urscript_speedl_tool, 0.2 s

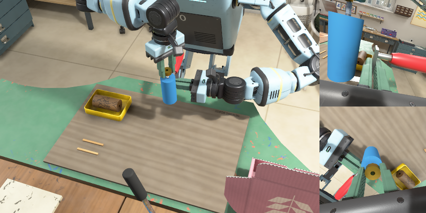R -26 736 862, 0 100 1, -78 1 -62, 29. L -11 839 919, -97 0 26, 26 -3 97, 5. Base. Camera 991, -5 72 69, 100 7 0

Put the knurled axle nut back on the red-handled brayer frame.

speedl(in_tool([0.004, -0.002, -0.020, 0.00, 0.00, 0.00]), a=5) # right
rq_move(254) # right
speedl(in_tool([0.000, 0.000, 0.000, 0.00, 0.00, 0.00]), a=5) # left
rq_move(255) # left
set_base([0.000, 0.000, 0.00])
